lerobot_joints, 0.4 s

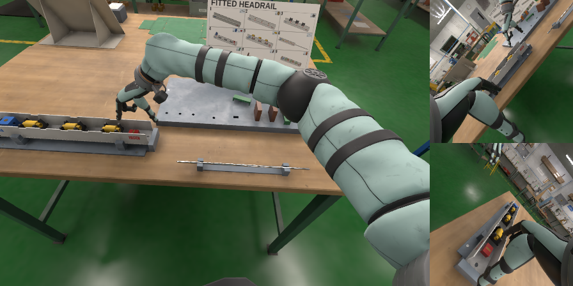R joints 89 31 -67 67 114 -66 -2, 591 37 84, 0 1 -100, 34 94 1, 60, tips 13 -11 103, 13 87 104, 5 37 62. L joints 59 113 -54 128 109 -47 25, 424 338 132, 0 0 -100, -90 43 0, 81, tips 13 10 103, 18 -89 104, 3 -90 105. Torso joints 230. Base. Head -18 42. Camera 146 -24 466, 61 -23 -76, -30 -95 5
{"right_j1.pos": 89.3, "right_j2.pos": 30.7, "right_j3.pos": -66.9, "right_j4.pos": 67.1, "right_j5.pos": 114.1, "right_j6.pos": -66.0, "right_j7.pos": -2.2, "right_grip.pos": 74, "right_thumb_x.pos": 12.9, "right_thumb_y.pos": -10.8, "right_thumb_z.pos": 103.1, "right_index_x.pos": 12.8, "right_index_y.pos": 87.1, "right_index_z.pos": 104.5, "right_middle_x.pos": 5.1, "right_middle_y.pos": 36.5, "right_middle_z.pos": 62.2, "left_j1.pos": 59.1, "left_j2.pos": 112.6, "left_j3.pos": -53.7, "left_j4.pos": 127.9, "left_j5.pos": 109.2, "left_j6.pos": -46.5, "left_j7.pos": 25.2, "left_grip.pos": 100, "left_thumb_x.pos": 12.7, "left_thumb_y.pos": 10.4, "left_thumb_z.pos": 103.3, "left_index_x.pos": 17.8, "left_index_y.pos": -89.0, "left_index_z.pos": 104.3, "left_middle_x.pos": 3.5, "left_middle_y.pos": -89.5, "left_middle_z.pos": 105.3, "t1.pos": 229.8, "forward.pos": 0.0, "left.pos": 0.0, "turn_left.pos": 0.0, "pan.pos": -17.9, "tilt.pos": 41.8}

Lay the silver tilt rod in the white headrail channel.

{"right_j1.pos": 89.3, "right_j2.pos": 30.7, "right_j3.pos": -66.9, "right_j4.pos": 67.1, "right_j5.pos": 114.1, "right_j6.pos": -66.0, "right_j7.pos": -2.2, "right_grip.pos": 74, "right_thumb_x.pos": 12.9, "right_thumb_y.pos": -11.0, "right_thumb_z.pos": 103.5, "right_index_x.pos": 12.8, "right_index_y.pos": 89.1, "right_index_z.pos": 104.4, "right_middle_x.pos": 5.2, "right_middle_y.pos": 36.7, "right_middle_z.pos": 61.7, "left_j1.pos": 59.1, "left_j2.pos": 112.6, "left_j3.pos": -53.7, "left_j4.pos": 127.8, "left_j5.pos": 109.2, "left_j6.pos": -46.5, "left_j7.pos": 25.2, "left_grip.pos": 78, "left_thumb_x.pos": 12.7, "left_thumb_y.pos": 10.3, "left_thumb_z.pos": 103.3, "left_index_x.pos": 13.2, "left_index_y.pos": -89.1, "left_index_z.pos": 104.2, "left_middle_x.pos": 4.5, "left_middle_y.pos": -39.1, "left_middle_z.pos": 75.5, "t1.pos": 229.8, "forward.pos": 0.0, "left.pos": -0.1, "turn_left.pos": 0.0, "pan.pos": -17.9, "tilt.pos": 41.8}
